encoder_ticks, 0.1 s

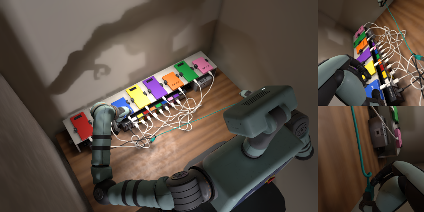R joints -22 27 16 124 38 -70 -3, 315 -457 868, 10 -46 -88, 98 21 0, 4, tips 15 26 91, 15 49 93, 6 38 52. L joints 39 50 -16 102 115 -102 -7, 475 226 1042, 8 3 -100, -26 97 1, 14, tips 14 -20 90, 14 -58 91, 6 -36 62. Torso joints 317. Base. Camera -86 446 2074, 44 -32 -84, -56 -83 2
1801,2350,2226,3460,2484,1246,2017,4,15,26,91,15,49,93,6,38,52,2494,2622,1864,3206,3352,886,1968,14,14,-20,90,14,-58,91,6,-36,62,317,0,0,2048

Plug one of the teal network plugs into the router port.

1794,2370,2223,3458,2508,1264,1995,0,17,47,78,20,29,78,6,38,53,2494,2622,1864,3207,3352,886,1968,14,14,-20,90,14,-58,91,6,-36,62,317,0,0,2048
